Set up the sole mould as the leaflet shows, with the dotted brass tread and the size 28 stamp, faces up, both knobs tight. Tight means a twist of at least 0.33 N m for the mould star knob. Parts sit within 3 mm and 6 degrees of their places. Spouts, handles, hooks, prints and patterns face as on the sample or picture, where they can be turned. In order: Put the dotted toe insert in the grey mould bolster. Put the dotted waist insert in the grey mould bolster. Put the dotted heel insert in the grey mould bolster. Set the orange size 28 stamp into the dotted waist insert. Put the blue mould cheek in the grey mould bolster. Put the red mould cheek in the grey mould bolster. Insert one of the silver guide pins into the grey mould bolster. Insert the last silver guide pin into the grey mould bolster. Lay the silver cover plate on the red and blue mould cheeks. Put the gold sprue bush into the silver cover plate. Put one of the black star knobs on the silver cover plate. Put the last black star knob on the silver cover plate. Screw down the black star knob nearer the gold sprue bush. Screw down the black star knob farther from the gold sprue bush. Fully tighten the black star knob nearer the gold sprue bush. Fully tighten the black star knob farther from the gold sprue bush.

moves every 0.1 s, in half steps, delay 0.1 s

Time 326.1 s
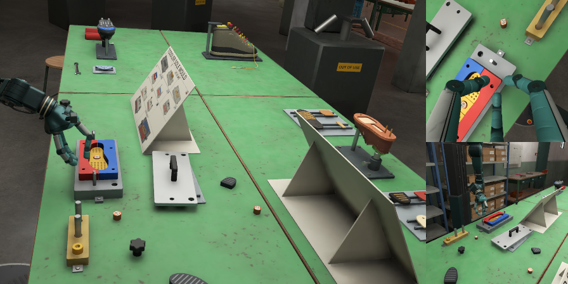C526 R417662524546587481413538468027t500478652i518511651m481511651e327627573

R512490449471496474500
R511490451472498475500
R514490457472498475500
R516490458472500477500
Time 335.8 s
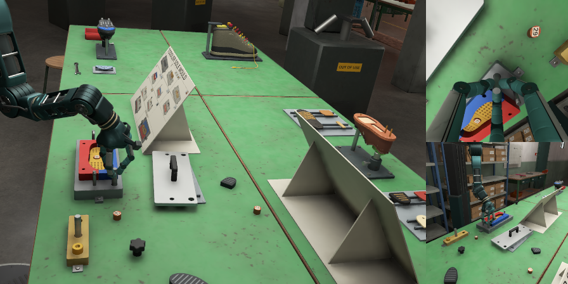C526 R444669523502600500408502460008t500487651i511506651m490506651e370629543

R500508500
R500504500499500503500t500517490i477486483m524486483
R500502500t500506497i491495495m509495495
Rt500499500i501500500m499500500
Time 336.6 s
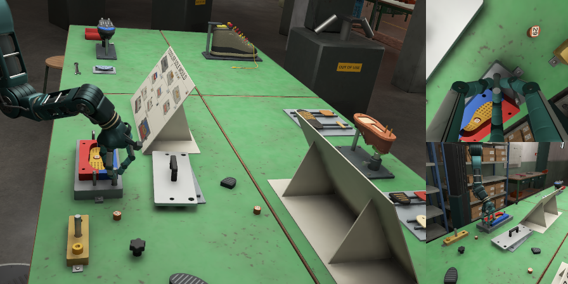C526 R444669523500600500408500460014t500484651i513508652m487507652e370629543

Rt500491500i508505500m491505500
Rt500494500i506504500m493504500
Rt500497501i504502501
Rt500500501
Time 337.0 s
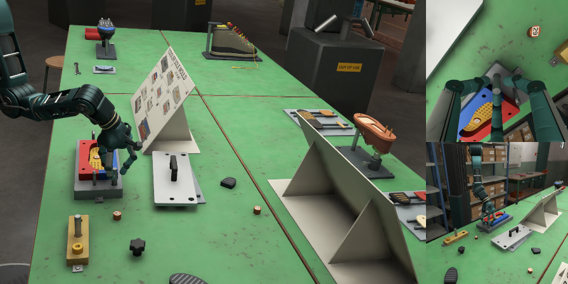C526 R444670523500600500408500460030t500476651i520511652m480511652e370629543

hold
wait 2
R500486500
R499472498t500499500i501501500m499501500
R497466488498498495500
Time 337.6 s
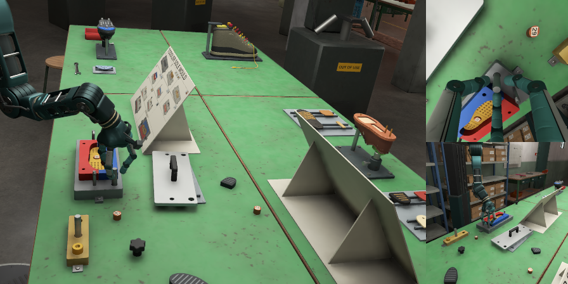C526 R444668523500600500408500460031t500476652i521512653m479512652e371629543

R495466474494496487500
R489476457490494478500
R484484444485492472500
R482492440482492469500
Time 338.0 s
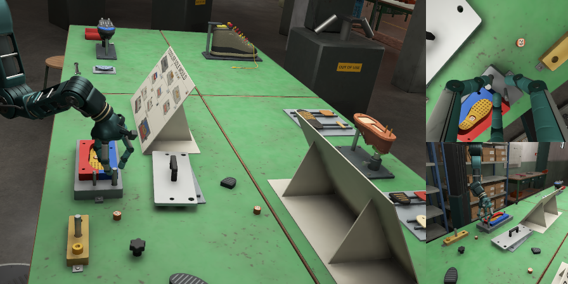C526 R443661514515599493411511455033t500475652i522513653m478512652e366630543

R485494443480492470500
R485496447476492471500
R487498451474492472500
R488500457473494475500
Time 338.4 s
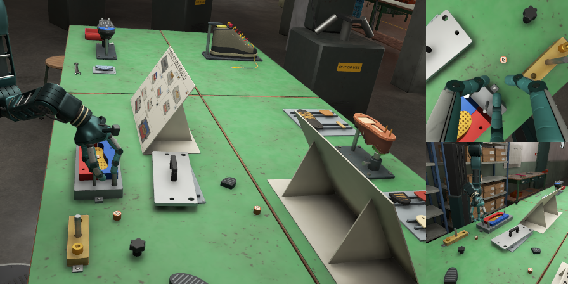C526 R441660504535592481417521449033t500475652i522513653m478512652e359631545

R487500462473496475500
R487500462472496475500
R487500460471494480500
R489496450475494494500
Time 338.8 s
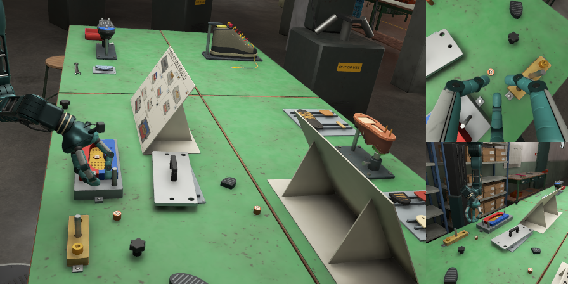C526 R438659493553577464424525440033t500475652i522513653m478512652e351632552

R491490441484492509500
R496490443497492523500
R498494452509494531500
R497496460516496535500
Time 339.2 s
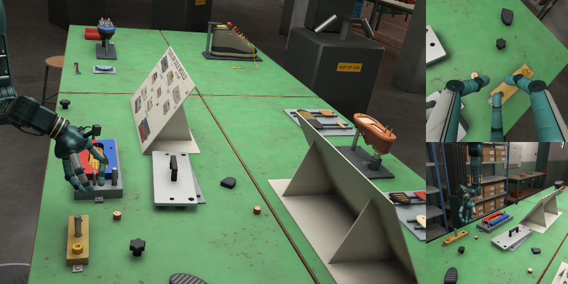C526 R437658482545582464425512435033t500475652i522513653m478512652e359631541

R496496462519498533500
R494496463521496532500
R494498461521496532500
R495500460522496530500
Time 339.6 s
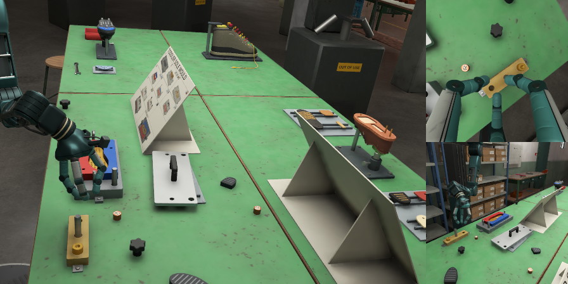C526 R435658474524595478425504434033t500475652i522513653m478512652e370625525

R495502460524496529500
R494504463524494529500
R495508465522494525500
R496512476516496517500
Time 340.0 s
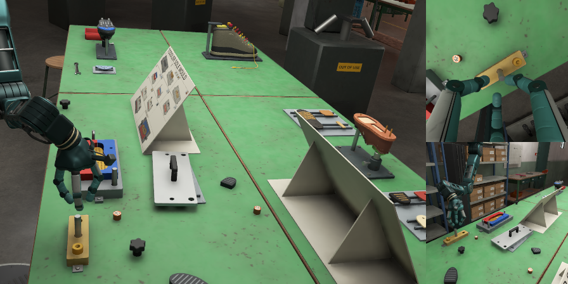C526 R434659467507600493427500432033t500475652i522513653m478512652e378617513

R496516486509498509500
R498512496504500505500
hold
hold
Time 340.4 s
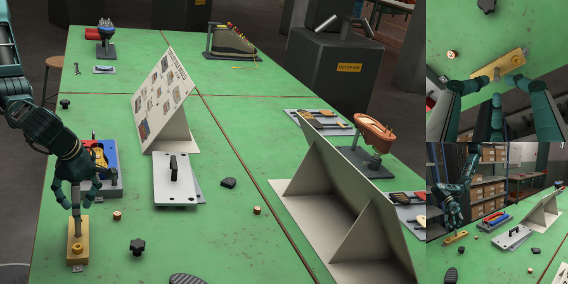C526 R433661465500600500428500431033t500475652i522513653m478512652e383611506

R500500500
R500502500
R500510500
R500520500
R500526500499500498500
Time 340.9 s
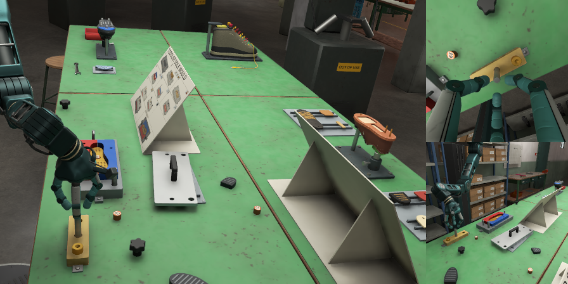C526 R433662465500600500428500431033t500475652i522513653m478512652e383611506

R502530499
R500528500
R500522500
R500514500
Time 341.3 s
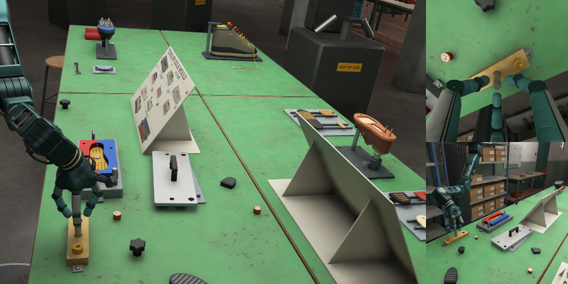C526 R433669465501600500428500431033t500475652i522513653m478512652e382611507

hold
hold
Rt500503500i497498500m502499500
Rt500505500i495497500m503498500
hold
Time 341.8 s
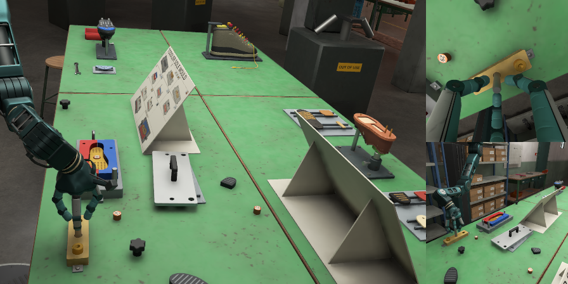C526 R433670465501600500428500431032t500476652i521512653m479512652e382611507

Rt500505500i495497500m504498500
Rt500505500i495497500m504498500
Rt500505500i495497500
Rt500505500i495497499m504498500
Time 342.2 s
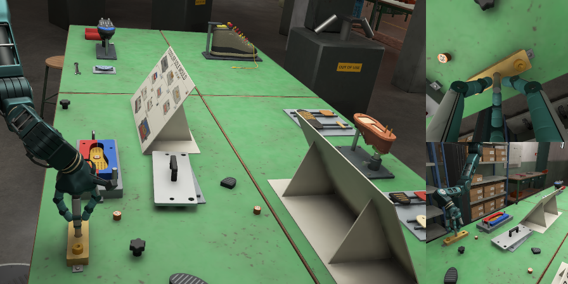C526 R433670465501600500428500431019t500483652i515509653m483510652e382611507

Rt500505500i495497499m504498500
Rt500505500i495497500
Rt500501499i499499499m501500499
Rt500510495i487492492m513493493
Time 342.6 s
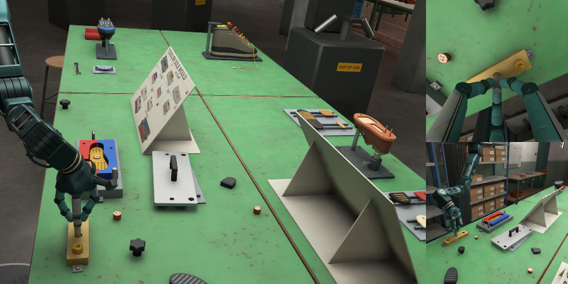C526 R433670465501600500428500431012t500487653i512507653m485508653e382611507

Rt500519488i476486481m524486483
Rt500526483i469482474m531482476
Ri470483475
Rt500524485m529483478
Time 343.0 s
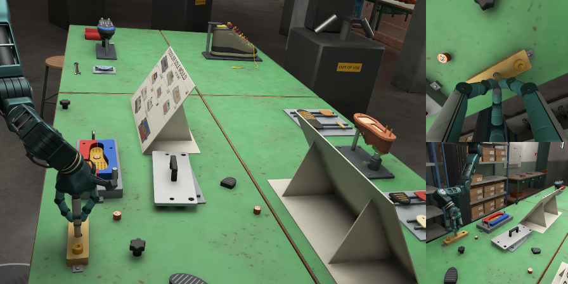C526 R433670465501600500428500431009t500489652i510506651m487507651e382611507

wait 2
R500490500
R500480500
R500474500
R500470504
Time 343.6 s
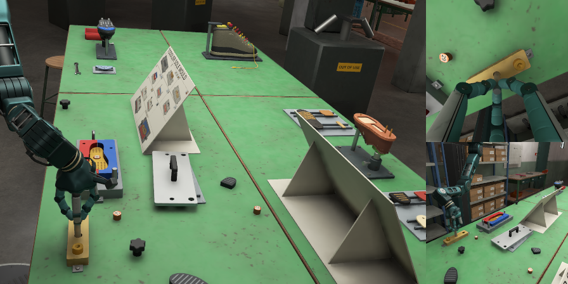C526 R433668465501600500428500431009t500489652i510506651m487507651e382611507

R502468514
R508470527
R515476553
R519478577501500502500
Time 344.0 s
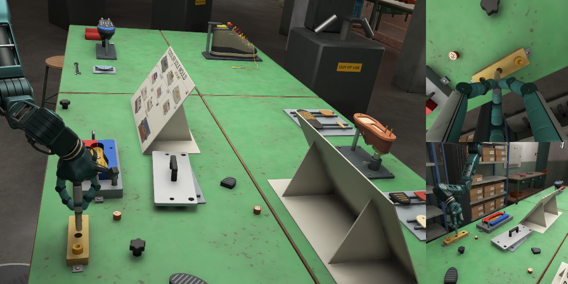C526 R434662467501600500428500431009t500489652i510506651m487507651e382612509

R521480596
R521480607
R515484612
R508484610
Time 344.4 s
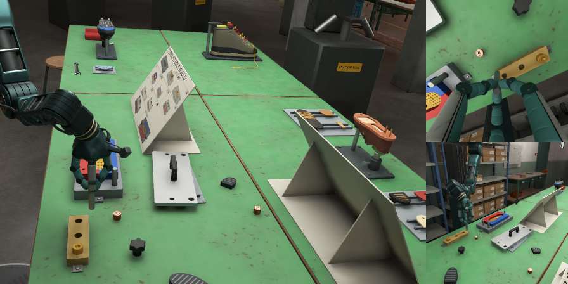C526 R438657487500600499428500431009t500489652i510506651m487507651e382619520

R500486612
R495488612
R491490612
R489492612
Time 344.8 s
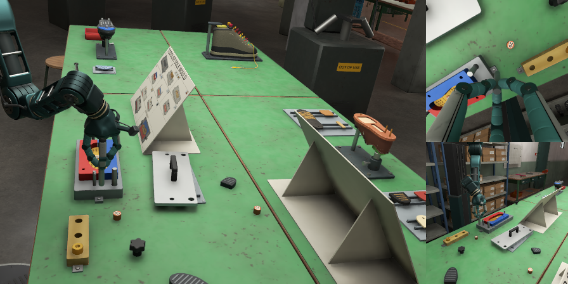C526 R438654511500600499428499431009t500489652i510506651m487507651e377625533

R489492612
R489494612
R488496610
R489498612
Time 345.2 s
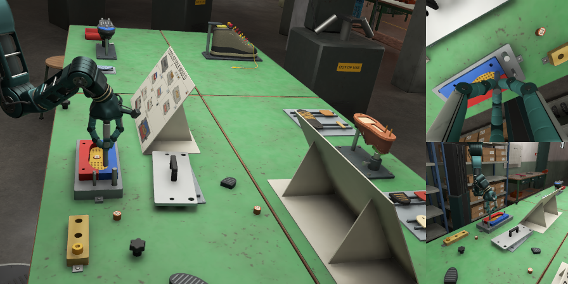C526 R436653535500600499428499431009t500489652i510506651m487507651e371629544

R489500612
R489500612
R486500611
R485504609
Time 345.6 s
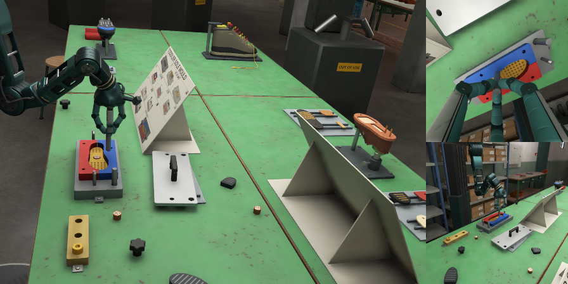C526 R433653559500600499428499431009t500489652i510506651m487507651e366631552

R485506608
R484512601
R488522580
R492532556
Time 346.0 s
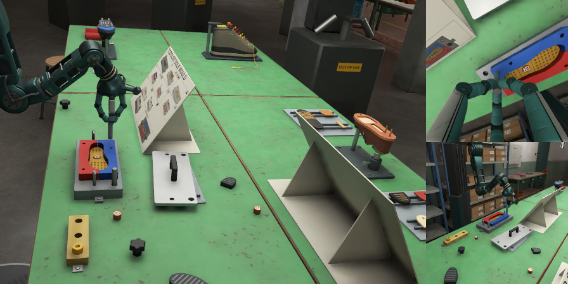C526 R430654582500600499428499431009t500489652i510506651m487507651e363631556

R496530530
R498522510
R500512500
R499504498
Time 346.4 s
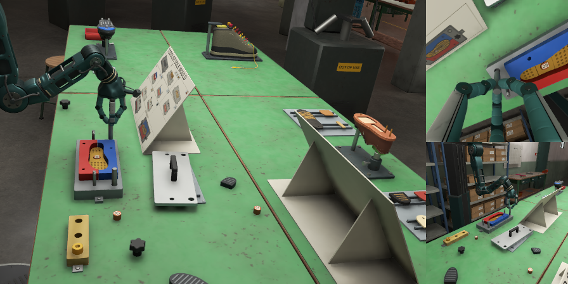C526 R429660590500600499428500431009t500489652i510506651m487507651e360631557

hold
hold
R502504499503500501500
R503510497503500503500
